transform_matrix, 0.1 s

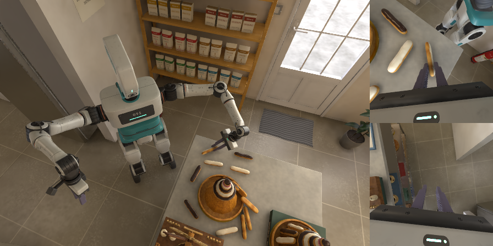R 503 -364 314, 13 -22 -97, -87 -50 0, 32. L 385 415 28, -24 -49 -84, -97 2 26, 20. Base. Camera 931 -24 1276, -53 22 -82, 39 92 -1
right matrix: 0.482 -0.867 0.129 0.503 -0.838 -0.499 -0.222 -0.364 0.257 -0.001 -0.966 0.314; gripper: 0.032
left matrix: 0.112 -0.965 -0.237 0.385 -0.869 0.020 -0.494 0.415 0.482 0.261 -0.837 0.028; gripper: 0.020
base: 0.000 0.000 0.000

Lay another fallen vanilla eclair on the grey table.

left matrix: 0.112 -0.965 -0.236 0.385 -0.869 0.019 -0.494 0.415 0.481 0.261 -0.837 0.027; gripper: 0.035
